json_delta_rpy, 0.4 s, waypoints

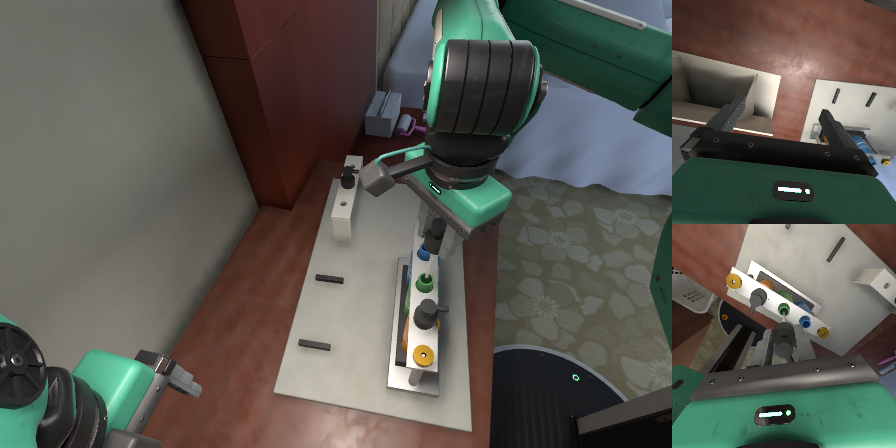R 436 -51 1053, 0 0 -100, 71 -71 0, 31. L 663 252 1062, 0 0 -100, 0 -100 0, 110. Camera 472 227 1414, 22 -59 -78, -96 -26 -7

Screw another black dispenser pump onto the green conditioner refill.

{"right": {"position": {"x": 0.0, "y": 0.0, "z": -40.0}, "rotation": {"roll": 0.1, "pitch": -0.1, "yaw": -0.5}, "grip": 0.00}, "left": {"position": {"x": 0.0, "y": -1.0, "z": 0.4}, "rotation": {"roll": 0.0, "pitch": -0.1, "yaw": 0.0}}}
